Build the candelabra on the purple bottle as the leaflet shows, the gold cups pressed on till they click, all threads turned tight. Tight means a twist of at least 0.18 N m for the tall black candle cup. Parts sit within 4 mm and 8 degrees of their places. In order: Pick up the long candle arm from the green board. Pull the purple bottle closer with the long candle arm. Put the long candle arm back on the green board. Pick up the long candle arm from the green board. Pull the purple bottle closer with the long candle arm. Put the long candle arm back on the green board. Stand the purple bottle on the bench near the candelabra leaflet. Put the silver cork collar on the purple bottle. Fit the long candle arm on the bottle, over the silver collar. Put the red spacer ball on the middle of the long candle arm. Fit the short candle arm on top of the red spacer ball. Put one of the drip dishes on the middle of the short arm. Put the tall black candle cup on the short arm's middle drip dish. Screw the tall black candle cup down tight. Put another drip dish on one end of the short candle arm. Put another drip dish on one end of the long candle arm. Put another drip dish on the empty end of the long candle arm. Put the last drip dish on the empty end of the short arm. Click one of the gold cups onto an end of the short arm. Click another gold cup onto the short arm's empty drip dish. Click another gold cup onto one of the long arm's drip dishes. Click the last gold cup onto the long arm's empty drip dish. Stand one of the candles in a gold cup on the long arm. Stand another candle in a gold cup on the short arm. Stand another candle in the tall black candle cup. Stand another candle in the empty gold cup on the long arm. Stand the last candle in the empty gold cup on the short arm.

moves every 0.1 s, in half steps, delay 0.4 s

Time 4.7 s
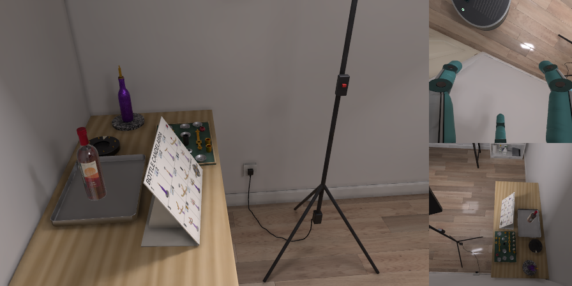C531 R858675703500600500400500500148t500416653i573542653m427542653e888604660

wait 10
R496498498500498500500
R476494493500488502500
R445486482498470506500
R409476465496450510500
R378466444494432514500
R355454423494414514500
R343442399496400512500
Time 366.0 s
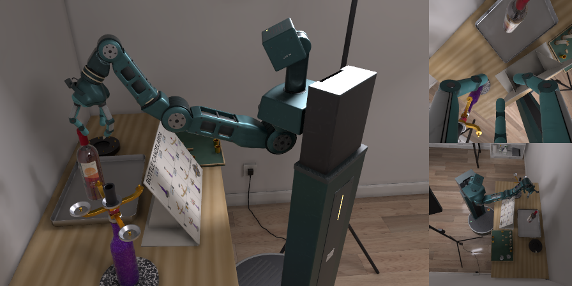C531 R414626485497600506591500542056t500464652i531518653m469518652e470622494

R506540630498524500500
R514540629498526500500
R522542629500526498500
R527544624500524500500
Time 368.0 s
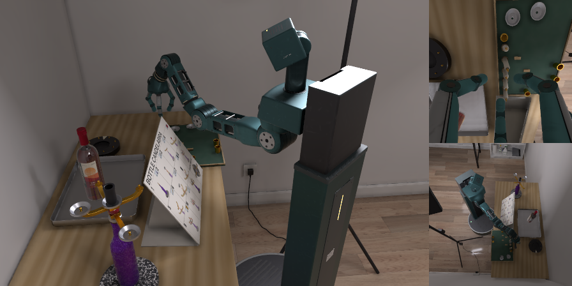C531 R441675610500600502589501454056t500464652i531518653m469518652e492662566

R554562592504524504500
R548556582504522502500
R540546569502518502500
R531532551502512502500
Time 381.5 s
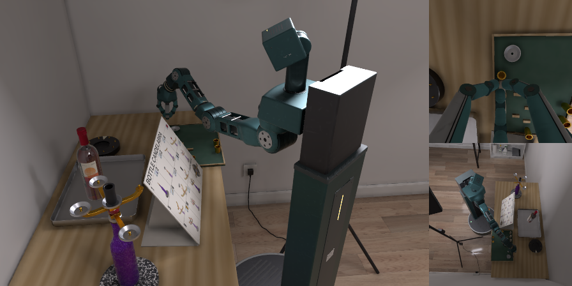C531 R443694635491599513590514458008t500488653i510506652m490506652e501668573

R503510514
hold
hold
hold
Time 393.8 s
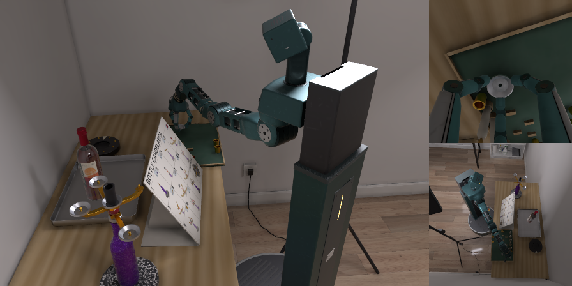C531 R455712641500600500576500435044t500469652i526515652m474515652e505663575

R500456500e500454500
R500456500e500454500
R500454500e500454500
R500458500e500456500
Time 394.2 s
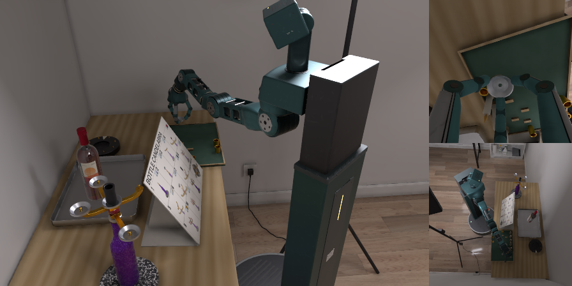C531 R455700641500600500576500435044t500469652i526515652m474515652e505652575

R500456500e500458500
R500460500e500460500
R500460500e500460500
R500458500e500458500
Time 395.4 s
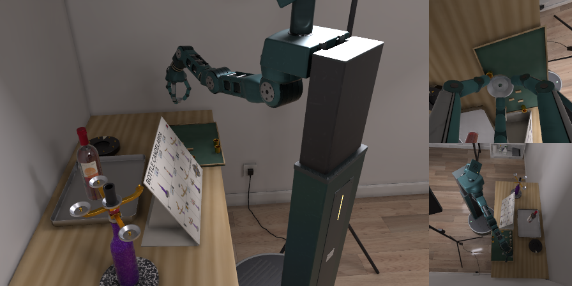C531 R455674641500600500576500435044t500469652i526515652m474515652e505626576

R500464500e500462500
R500462500e500462500
R500460500e500462500
R500466500e500464500
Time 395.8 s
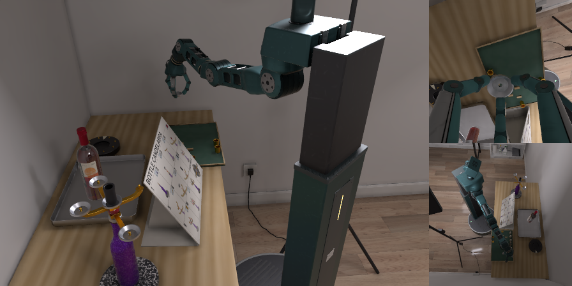C531 R455667641500600500576500435044t500469652i526515652m474515652e505619576

R500464500e500464500
R500466498e500466500
R500462500e500462500
R500462500e500462500
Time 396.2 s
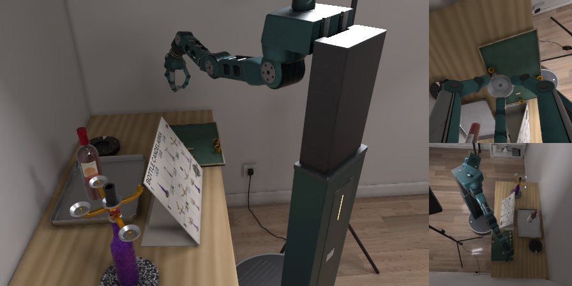C531 R455659641500600500576500435044t500469652i526515652m474515652e505611576

R500462500e500462500
R502462500e500462500
R500460500e500460500
R500464500e500462500
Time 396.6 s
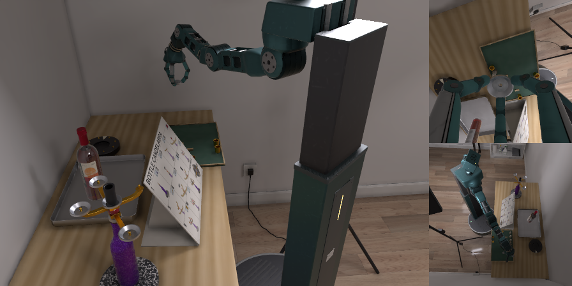C531 R455652641500600500576500435044t500469652i526515652m474515652e505604575

R500470498e500464498
R500478500e500472498
R500488500e500482500
R500496500
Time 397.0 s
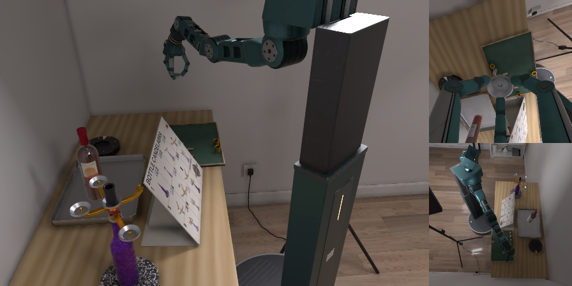C531 R455644641500600500576500435044t500469652i526515652m474515652e505596576

hold
hold
hold
R499488486500496500500
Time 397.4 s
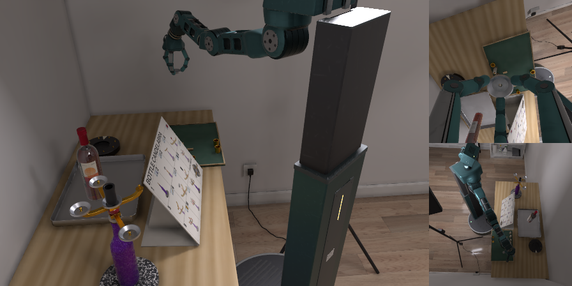C531 R455639641500600500576500435044t500469652i526515652m474515652e505590575

R497480468500492500500
R492484436500486500500
R490494409500480500500
R488504387500476498500
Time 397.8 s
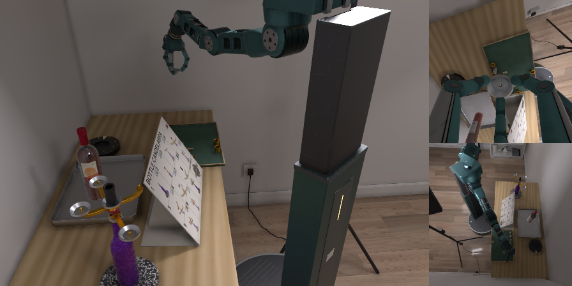C531 R455639641500600500576500435044t500469652i526515652m474515652e505590575

R487508375500472498500
R484512369498470498500
R486512369498472498500
R486512369498472498500
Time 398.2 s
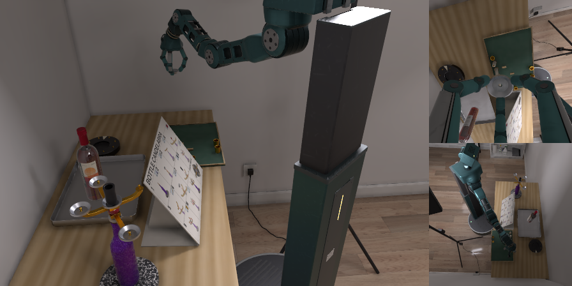C531 R454636630499600501581501442044t500469652i526515652m474515652e505603570

R486510369496470500500
R484508369496470500500
R484508369498472498500
R486508369498472498500
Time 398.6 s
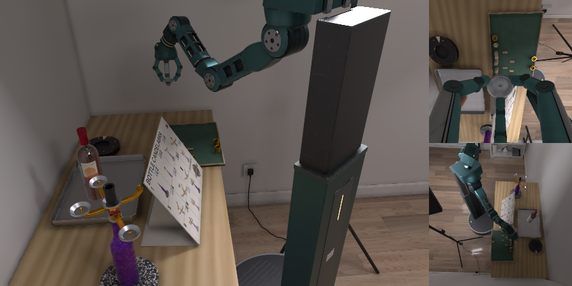C531 R451638604500600501591501459044t500469652i526515652m474515652e504619557

R486506369498470500500
R486504371498470500500
R486502371498470500500
R488502369498470500500
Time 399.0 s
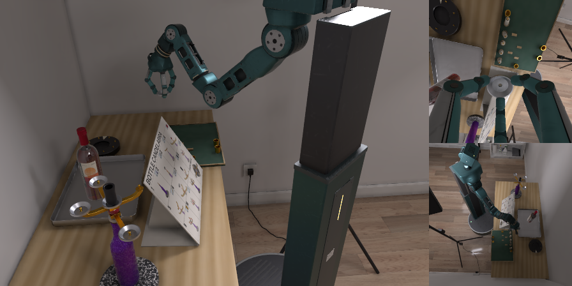C531 R448640577499600501598501479044t500469652i526515652m474515652e503629544

R490502368496470500500
R492500370498470500500
R492498370498468500500
R494498370498468500500
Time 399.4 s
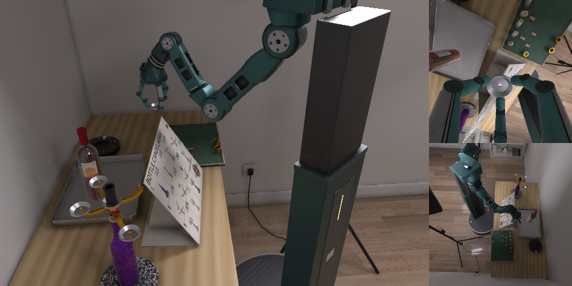C531 R445641550499600501600501500044t500469652i526515652m474515652e502634531

R496496370498470500500
R499494372498470502500
R498490370498468502500
R502488369498466500500
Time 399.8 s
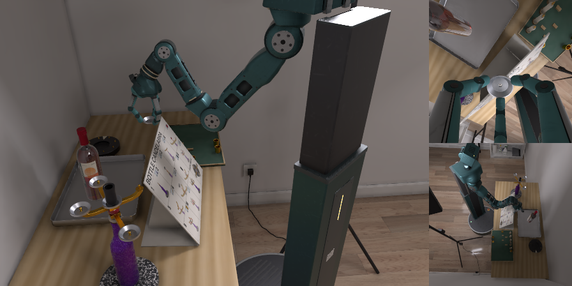C531 R444641523498600500598502522044t500469652i526515652m474515652e501636518

R506486371498468500500
R511484373498468500500i493494497
R513478372498468500500i493494497
R515474374498466500500i493494497
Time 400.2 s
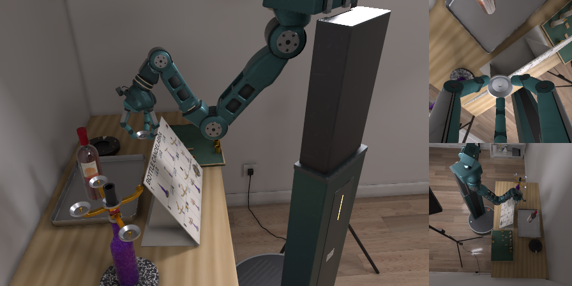C531 R443640496498600499590503543044t500469652i526515652m474515652e499636505

R519472376500466500500i493494497
R522472384500468500500i493494497
R522470392502470500500i493494497
R522472410502474500500i493494497
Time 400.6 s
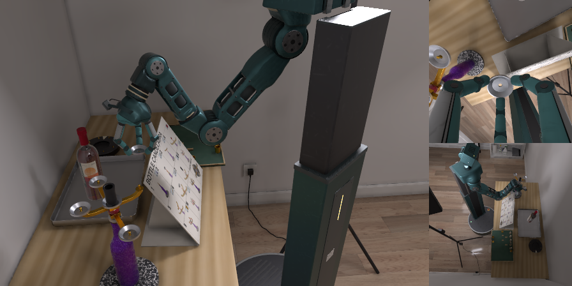C531 R445636469498600498578502563044t500469652i526515652m474515652e497633491

R520474428502478498500i493494497
R514482451500484498500i493494497
R509488469500490498500i493494497
R505494486500494500500i493494497
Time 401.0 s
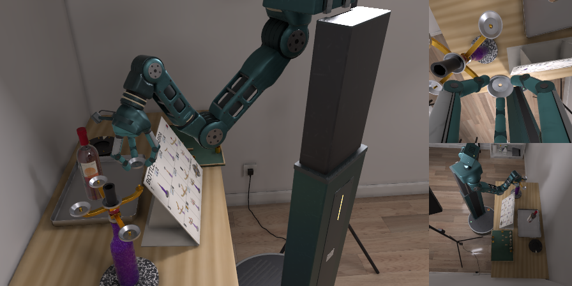C531 R449631444499600499561501579044t500469652i526515652m474515652e495626477

R502496496i493494497
Ri493494497
Ri493494497
R500502500i493494497
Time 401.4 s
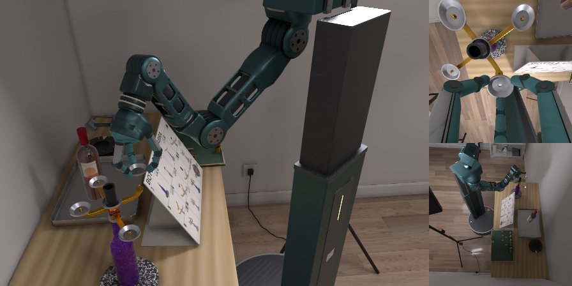C531 R452627432500600501551499586044t500469652i526515652m474515652e495621469

R498516502i493494497
R496532504498500500500i493494497
R496542504i493494497
R498544502i493494497
R500538500i493494497
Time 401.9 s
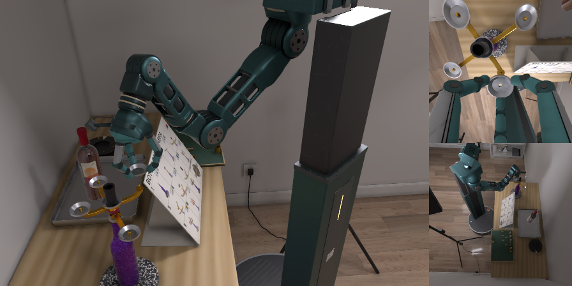C531 R453626432500600500550500587044t500469652i526515652m474515652e495621469

R500530500i493494497
R500524500i493494497
R500520500i493494497
Ri493494497
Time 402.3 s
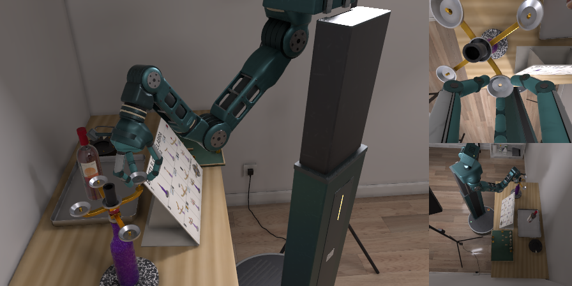C531 R452634432500600500550500587044t500469652i526515652m474515652e498626472

Ri493494497
Ri493494498
R500504500i493494498
Rt500505499i495495498m506496498
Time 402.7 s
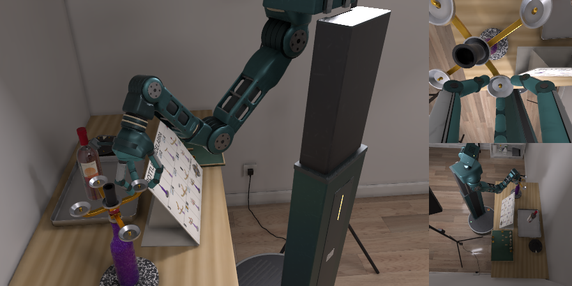C531 R452640432500600500550500587044t500469652i526515652m474515652e500628473

R500504500500502498500t500502499i498498499m502499499
Rt500499500i501500500m499500500
R500502500500502500500t500499500m499501500
R500502500500504500500t500498500i501501500m498501500
Rt500498500i502501500m498501500
R500498502500502500500t500497500i503502500m498501500
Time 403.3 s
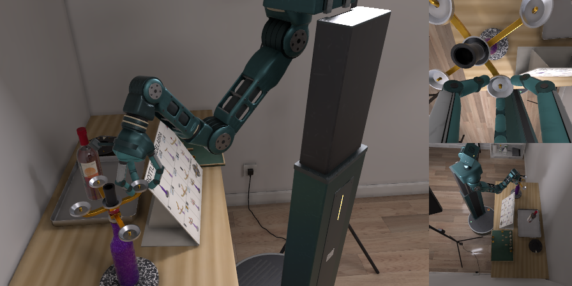C531 R452640432500600499550501587045t500469652i526515652m474515652e500629473

R501484506498502502500t500498500i502501500m497502500
R499468514496504504500i502501500
R500466544493510507500
R503474578491516509500t500501500i499499500m502499500
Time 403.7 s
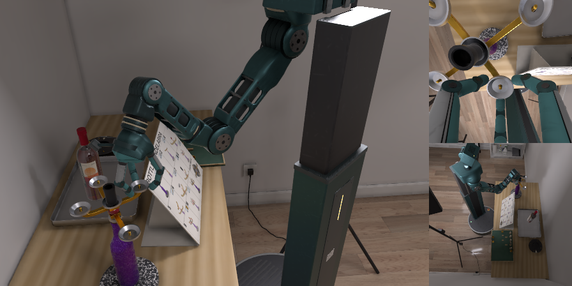C531 R452640432500600499552500586049t500466652i528516652m472516652e500629473

R508494610493520507500t500504500i497498500m504498500
R511510624494522505500
R514528629496520502500t500504500i497498500m504498500
R517538627496518500500t500504500i497498500m504498500
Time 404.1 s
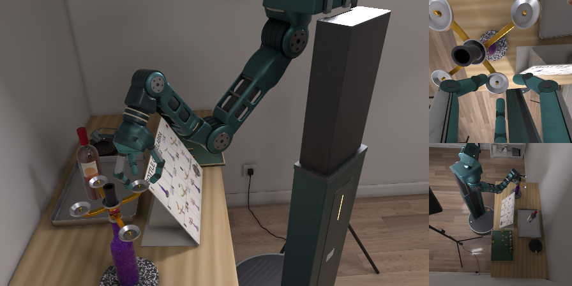C531 R452635436497600497555504584055t500464652i530518652m469518652e499629475

R523546622500516498500t500504500i497498500m504498500
R527548618502514496500t500504500i497498500m503498500
R530552616504512496500t500501500i499499500
R532554616504510496500t500504499i494497499m506496498
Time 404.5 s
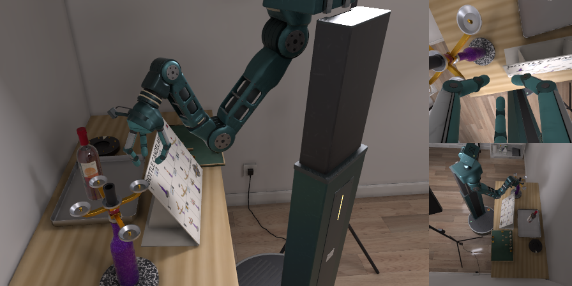C531 R454637460492599492566511574047t500469652i527516652m473516652e503637489

R534556615504510496500t500499500i501500500m500500501
R534554615504508496500t500503499i497498499m503498499
R534554613506508495500t500499501i501501501m498501501
R534554613506508495500
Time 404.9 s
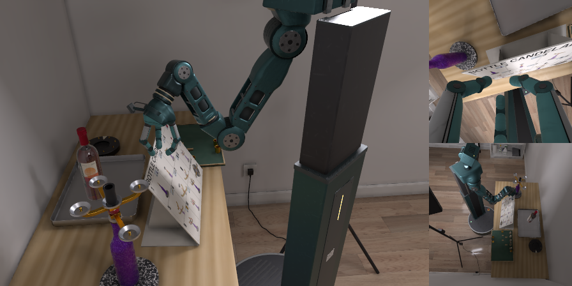C531 R459646485492599492574511567038t500473652i524514652m477513652e514645504

R536552615504506496500
R536550615504506496500
R536550615504506496500
R537550617504506496500
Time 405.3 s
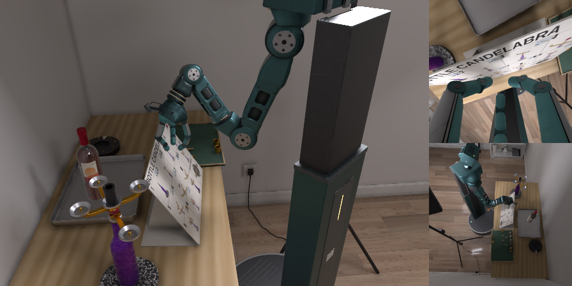C531 R466658509495600495578507562033t500475652i522513651m479512652e526650512

R539550617504506496500
R538548615506506497500
R538550615
R539552617504504498500
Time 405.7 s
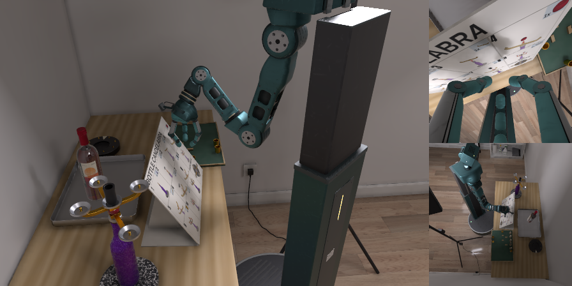C531 R474668533497600496581504559036t500473653i523513652m478513652e534651517

R538552615502504498500
R538552615502504498500
R538554615504504498500
R538556613504506498500
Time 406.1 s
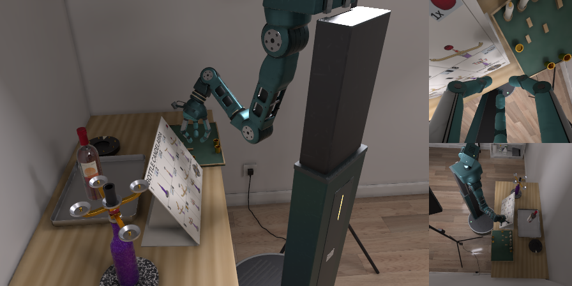C531 R482679557499600498583502556036t500473653i523513652m478513653e536651523

R538552607
R535548601502504500500
R530542586
R524534568502502500500
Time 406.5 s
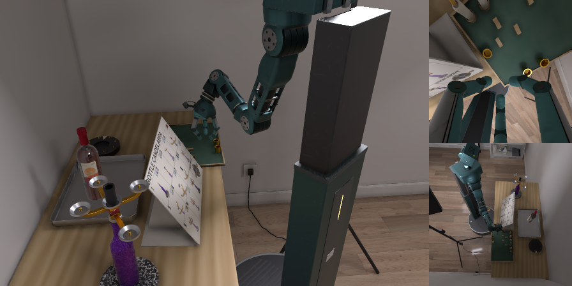C531 R490690581500600498585501553036t500473653i523513652m478513653e536648534

R516522549
R509514531502502500500
R503508516
hold
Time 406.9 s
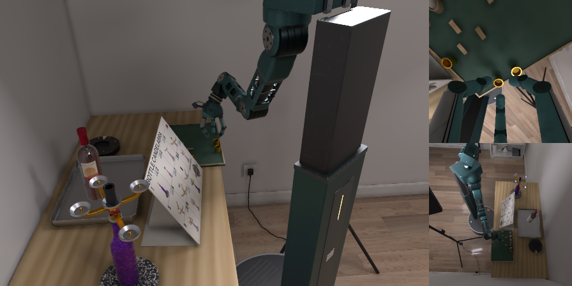C531 R498701601500600499586501551036t500473653i523513652m478513653e536641549

hold
R500498500
R500502500
R498518500
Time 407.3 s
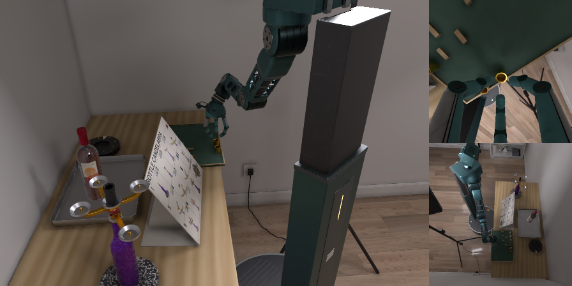C531 R500705609500600499587500550036t500473653i523513652m478513653e535636556

R498536500502498500500
R498544500
R498544500t500503500i498499500m502499500
R500532502t500505500i496498500m504497500
R500518502t500505500i496498500
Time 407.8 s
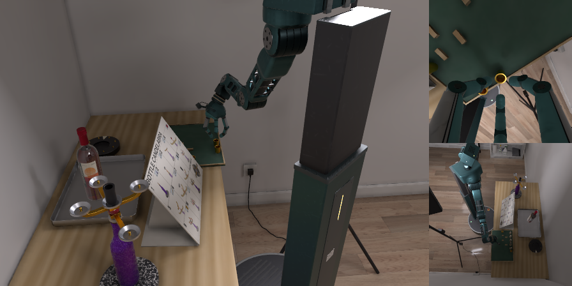C531 R500706609500600499587500550036t500473653i523513652m478513653e535636556

Rt500505500i496497500m505497500
Rt500505500i496497500m505497500
Rt500505500i496497500m505497500
Rt500501499i499499499m501499499
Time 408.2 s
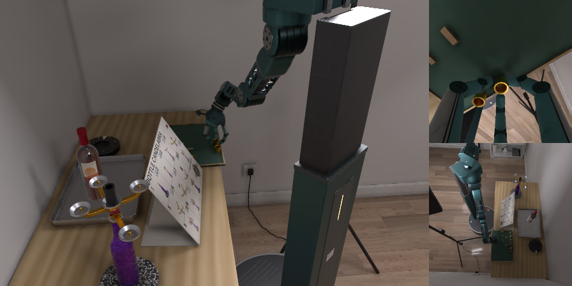C531 R500714609500600500586500550032t500476653i521512652m479512653e534634559

Rt500509495i488493494m512493493
Rt500519490i477487486m524486485
Rt500525486i469482478m531482477
Rt500523488i472484481m528484480
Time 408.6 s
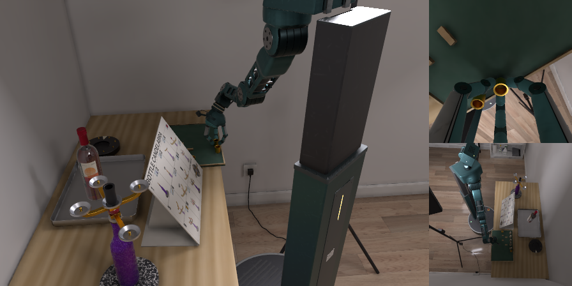C531 R500715609500600500586500550023t500481653i518510653m483510653e534633559

R500498500t500517492i479488487m522487487
R500482498m522487486
R497462494t500517491
R490438477
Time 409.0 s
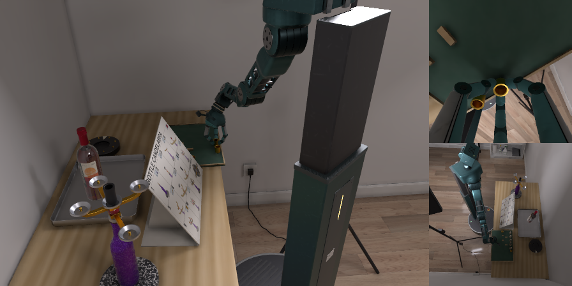C531 R500715609500600500586500550019t500483652i516509652m485509652e534633559

R482420457t500520489i475486483m525485483
R474414432498502502500t500523487i472484480m528484479
R464414413t500524486i471483479m530483478
R459418401
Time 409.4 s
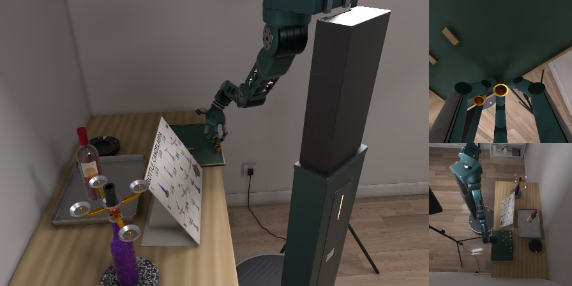C531 R500711609500600500586500550020t500482652i516509652m485509652e535635557

R456424393498502500500
R456430389
R454432388496502502500
R454434388496502504500
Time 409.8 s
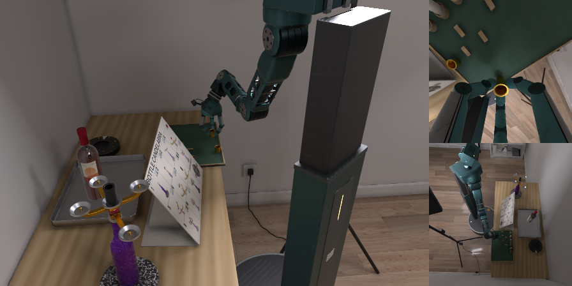C531 R495694596499600501587501550019t500483652i516509652m485509652e536643544

R454436388496502504500
R454438386494500505500
R454440386494500505500
R451442384495500507500
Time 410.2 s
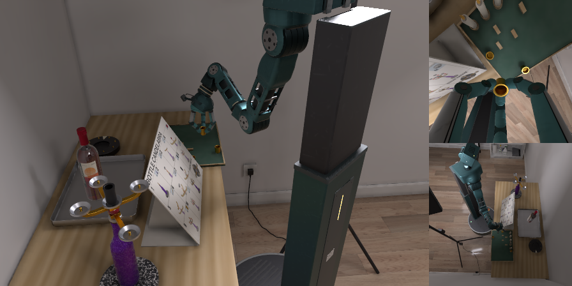C531 R486679574498600500587501549019t500483652i516509652m485509652e535648532

R451442384
R449444384496498504500
R449446382496498504500
R447450382496496504500
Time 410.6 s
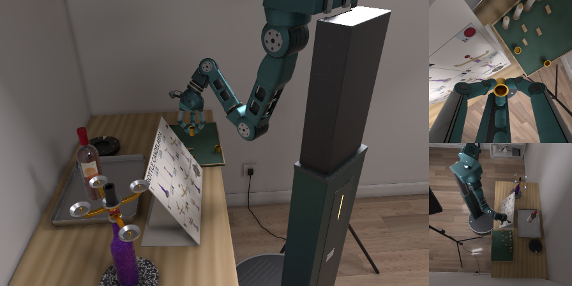C531 R476666551495600499588505548019t500483652i516509652m485509652e532650524

R447452382496494504500
R447456382498492502500
R445458380500490500500t500523487m529483479
R445460380500490500500t500518491i477487486m523487486
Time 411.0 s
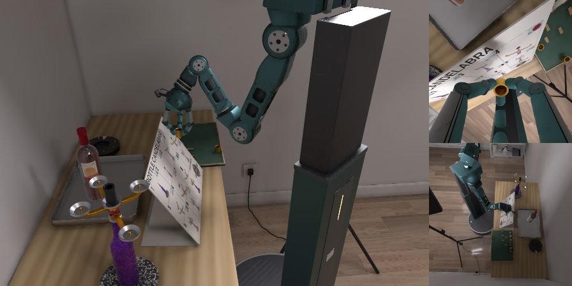C531 R466655527492600497587508548019t500483652i516509652m485509652e525649519

R443464381500488500500t500520489i475486483m525485483
R445466380502486498500t500522487i472484480m528484480
R445466380502484498500t500524486i471483478m530483478
R445468380502484498500
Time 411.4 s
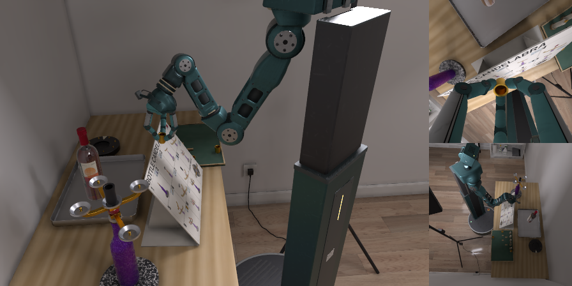C531 R455645502492600496584509553019t500483652i516509652m485509652e512644510

R445470378502482498500i471483479
R449472376502480498500
R449472376502478498500
R451476376502478498500
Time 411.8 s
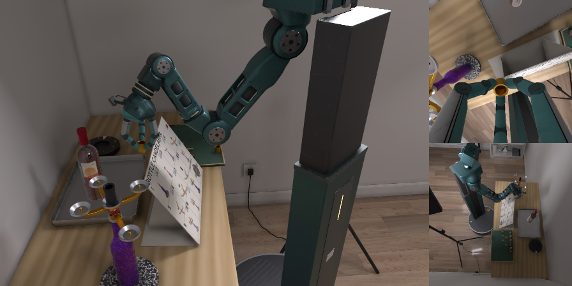C531 R444638477494600497579507561019t500483652i516509652m485509652e499635497

R455478374502478498500
R461484377502478498500
R465486381500478500500
R473494396498480500500
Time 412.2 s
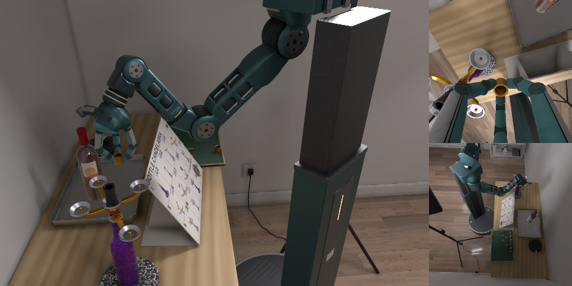C531 R433632452497600499570503571019t500483652i516509652m485509652e490623482

R478498416498484500500
R485500439498488500500
R490500459498492502500
R494502480
